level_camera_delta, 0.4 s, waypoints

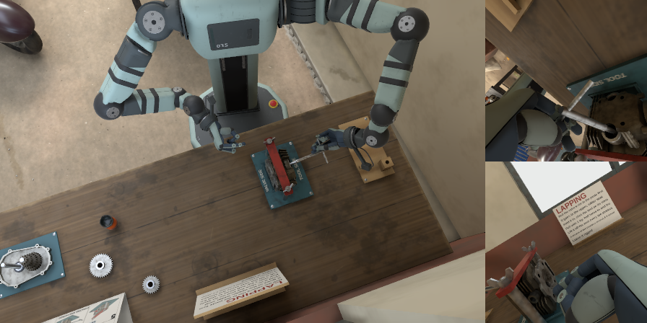R -28 1234 457, 97 17 -16, -16 1 -99, 0, tips 17 37 67, 15 40 104, 5 37 62, -8 34 55. L 189 1198 423, -91 28 -30, 0 -73 -68, 0, tips 12 -52 97, 18 -35 102, 4 -24 94, -9 -37 47. Base. Camera 1335, -2 95 31, 100 2 0

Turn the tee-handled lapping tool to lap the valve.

R502500499500500500500t500500500i500499500m500500500r500500500 L505496497558481519500t506481485i496514492m500501500r500501500 B500500500
